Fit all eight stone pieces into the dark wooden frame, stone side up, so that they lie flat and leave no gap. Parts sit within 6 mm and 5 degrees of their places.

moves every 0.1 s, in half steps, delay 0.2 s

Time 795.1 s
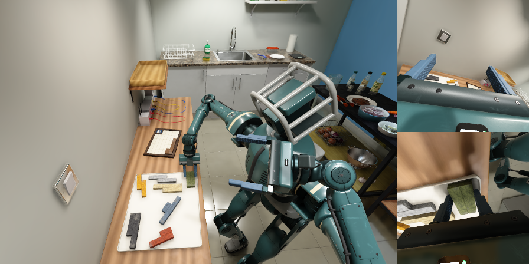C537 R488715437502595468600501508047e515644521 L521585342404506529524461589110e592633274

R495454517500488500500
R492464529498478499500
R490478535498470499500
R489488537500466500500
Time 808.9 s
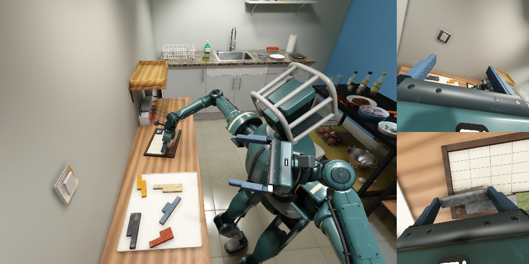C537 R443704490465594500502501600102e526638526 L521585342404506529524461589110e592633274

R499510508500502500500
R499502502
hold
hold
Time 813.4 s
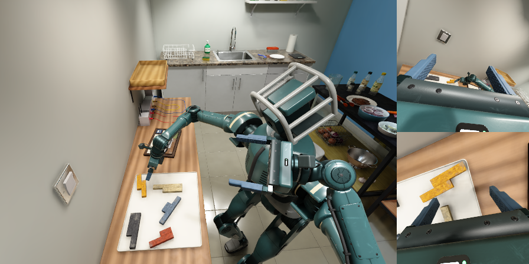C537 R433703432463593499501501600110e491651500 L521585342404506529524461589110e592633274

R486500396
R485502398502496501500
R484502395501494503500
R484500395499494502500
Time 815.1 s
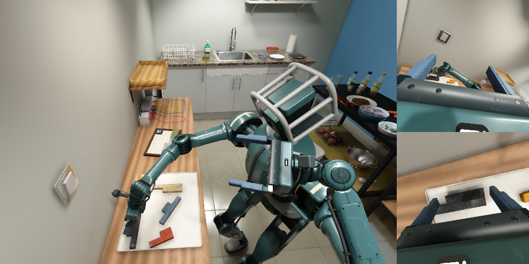C537 R423705367461592496493501600110e479655436 L521585342404506529524461589110e592633274

R498534499499498502500
R500536500
R500530500
R500520500
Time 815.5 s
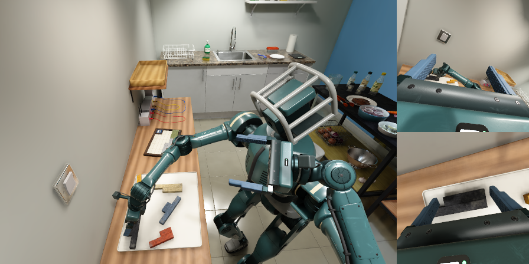C537 R423710367460592496492501600110e479657436 L521585342404506529524461589110e592633274

hold
R500502500
R500500500500500500484
hold
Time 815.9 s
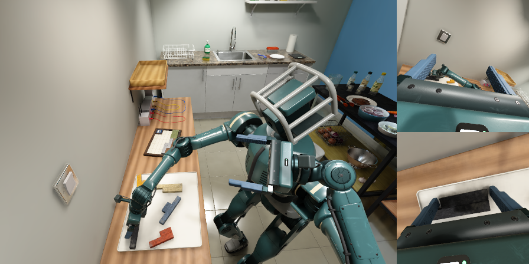C537 R423714367460592495492502600110e480659436 L521585342404506529524461589110e592633274

hold
hold
hold
hold
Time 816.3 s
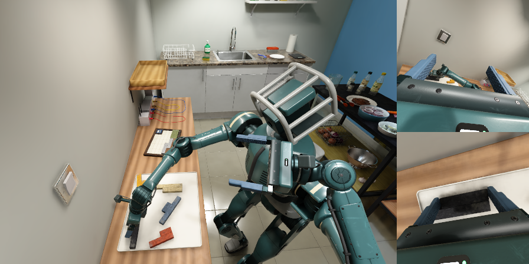C537 R423714367460592495492502600103e480659436 L521585342404506529524461589110e592633274

R500486500
R501470503
R501456513
R503452529
R506462561498502499500
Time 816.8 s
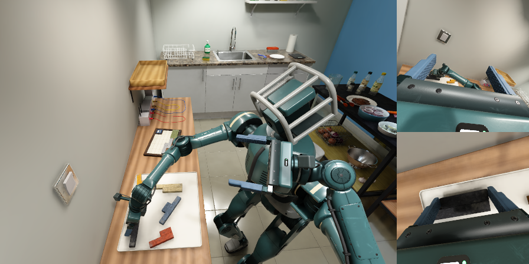C537 R423710367460592495492501600103e479658436 L521585342404506529524461589110e592633274

R508474588
R509488606500502500500e496494607
R512496609501504498500e505494606
R512500609501504498500e512496603
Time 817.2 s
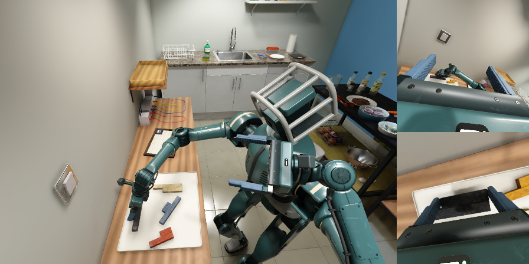C537 R424703382460591495493502600103e477655451 L521585342404506529524461589110e592633274

R512502609500504500500e520496602
R511502611500504500500
R512500609501504498500
R510498609501504498500
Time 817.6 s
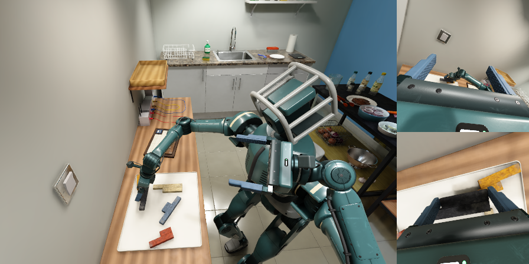C537 R427703406459591496495502600103e479654474 L521585342404506529524461589110e592633274

R510500609500504500500
R512498609500504500500
R512498609500504500500
R510498609500504500500
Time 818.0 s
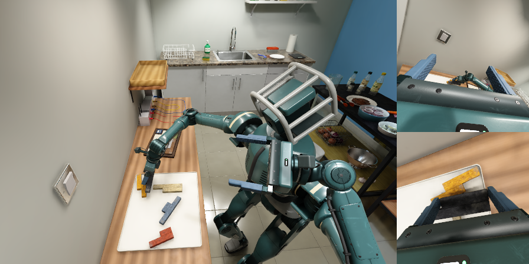C537 R428703427459591497498502600103e488652494 L521585342404506529524461589110e592633274

R510500609500504500500
R512500609501504498500
R512498609501504498500
R512498609502504501500
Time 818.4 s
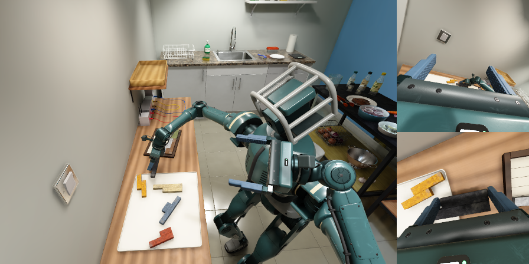C537 R431703454459591499501502600103e501649510 L521585342404506529524461589110e592633274

R512498609502504501500
R512500609500504500500
R512498609500504500500
R512498609500504500500
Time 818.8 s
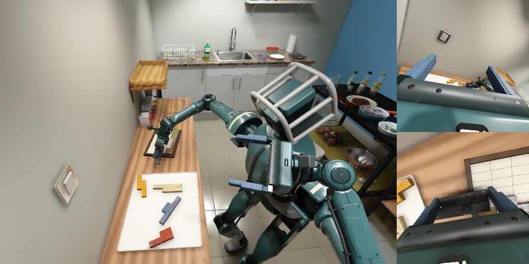C537 R434703478459591500504501600103e515643521 L521585342404506529524461589110e592633274

R513498608500504500500e548484520
R512500609500504500500
R510498609500504500500
R513500608
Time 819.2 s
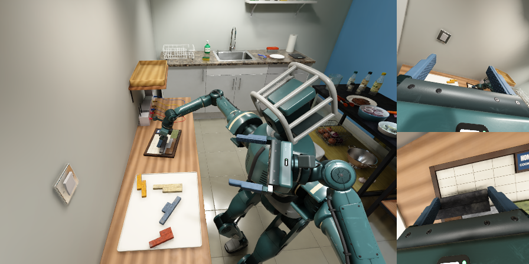C537 R436703502459591501507502600103e526638526 L521585342404506529524461589110e592633274

R512502605502504501500
R511508592
R509514571
R505518544
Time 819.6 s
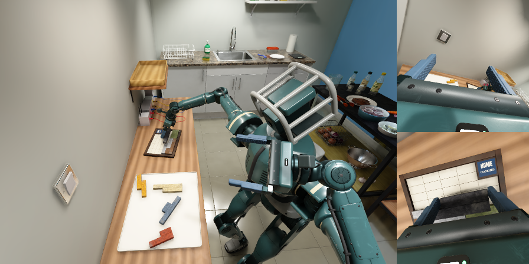C537 R438704526459591503509501600103e533635528 L521585342404506529524461589110e592633274

R502518520
R499510506
hold
hold
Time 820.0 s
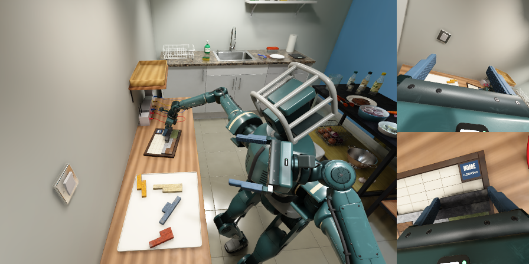C537 R439708534459591503510501600103e534635529 L521585342404506529524461589110e592633274

R501506498
R501514498499500497500
R499520497
R499518497
R501516498
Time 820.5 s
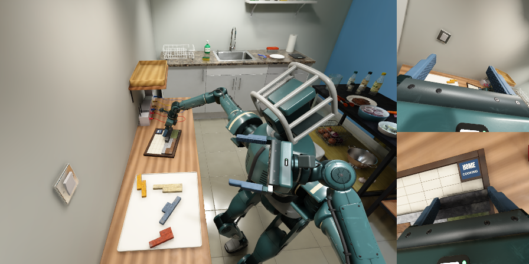C537 R439709534460592503510501600103e533636528 L521585342404506529524461589110e592633274

R502514501
hold
R500502500
R500500500500498500500
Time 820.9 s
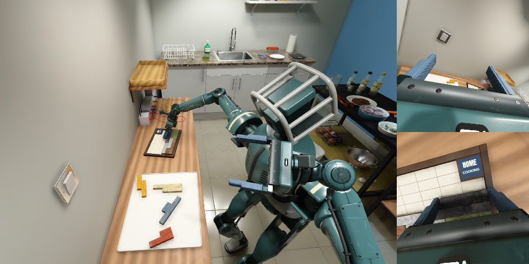C537 R439713534460592502510501600103e531636528 L521585342404506529524461589110e592633274

hold
hold
R500500500500500500510
hold
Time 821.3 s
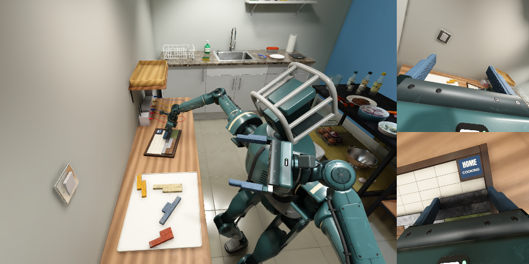C537 R439714534460592502509501600103e531636528 L521585342404506529524461589110e592633274

hold
hold
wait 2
R500486500
R502470496e515502504
